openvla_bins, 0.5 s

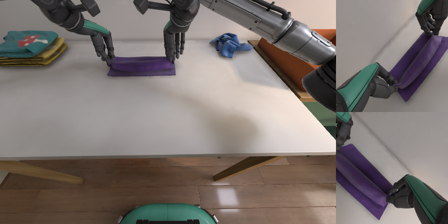R 10 -209 454, 1 63 78, -22 -76 62, 0, tips 17 40 126, 22 57 127, 2 48 126, -13 47 121, -28 49 109. L -217 -196 445, 0 63 78, -27 75 -60, 0, tips 17 -37 125, 23 -53 126, 7 -51 127, -13 -47 122, -28 -49 110. Base. Head 0 32. Camera 1086, 0 -59 -80

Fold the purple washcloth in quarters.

128 136 134 124 128 127 0 128 128 128 128 128 128 128 128 128 128 128 128 128 128 128 128 137 135 124 127 129 0 128 128 128 128 128 128 128 128 128 128 128 128 128 128 128 128 128 128 128 128
